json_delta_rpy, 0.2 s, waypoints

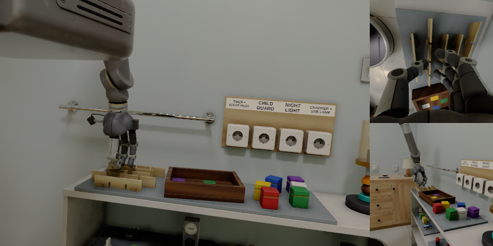R 578 252 89, 20 6 -98, 94 27 21, 12, tips 0 -19 176, 30 16 178, 0 16 178, -30 16 178. Camera -190 -338 323, 90 43 -9, 43 -90 7

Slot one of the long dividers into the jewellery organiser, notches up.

{"arm": {"position": {"x": 2.1, "y": 0.6, "z": -8.2}, "rotation": {"roll": 0.1, "pitch": -0.5, "yaw": 0.2}, "thumb": {"thumb_x": 0.0, "thumb_y": 0.2, "thumb_z": -0.3}, "index": {"index_x": 0.0, "index_y": -0.5, "index_z": 0.3}, "middle": {"middle_x": 0.0, "middle_y": -0.5, "middle_z": 0.3}, "ring": {"ring_x": 0.0, "ring_y": -0.5, "ring_z": 0.3}}}
